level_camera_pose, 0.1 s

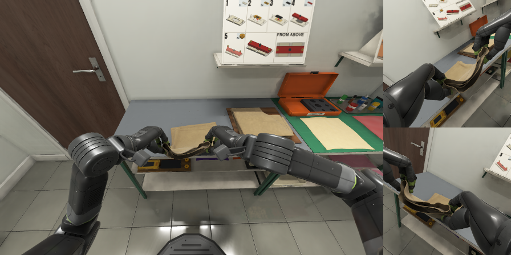R 58 386 291, -36 92 16, -21 -25 95, 1, tips 16 39 124, 22 55 126, 4 55 125, -13 49 122, -28 51 109. L -91 388 289, 35 92 17, -29 28 -91, 2, tips 13 -37 126, 20 -54 126, 4 -55 128, -13 -47 122, -28 -49 110. Base. Head 0 41. Camera 584, 0 70 71, 100 0 0
R515597323464592516479475595001t500500500i500500500m500500500r500500500l500500500 L477597322535592517471528409002t500500500i500500500m500500500r500500500l500500500 B500500500 E500500

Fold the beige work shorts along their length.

R515592323464592513479478595000t501519493i499488495m500495497l500501500 L477593323535593514478522405000t504473490i499514495m501510495l500499500 E501500
